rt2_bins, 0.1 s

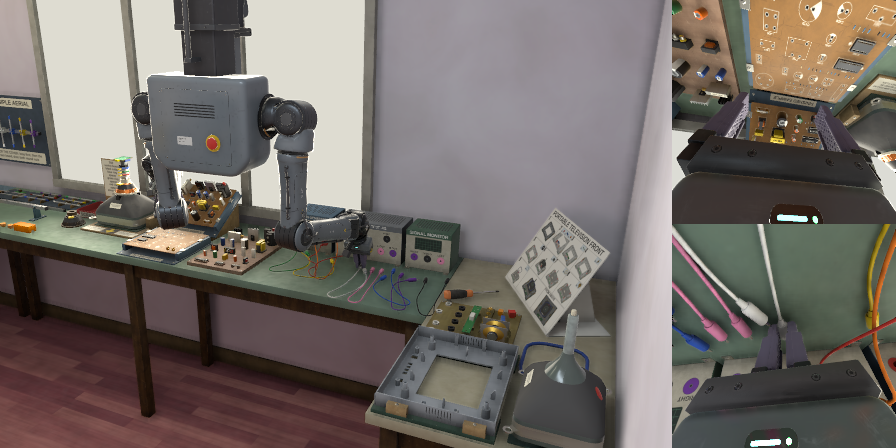R 454 -304 18, 39 3 -92, -6 100 0, 12. L 336 439 184, 39 -1 -92, 2 100 0, 94. Base. Camera -1500 -1006 887, 87 36 -33, 38 -92 0

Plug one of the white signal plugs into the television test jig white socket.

0 128 131 127 128 128 128 254 128 128 128 128 128 128 0 128 128 128
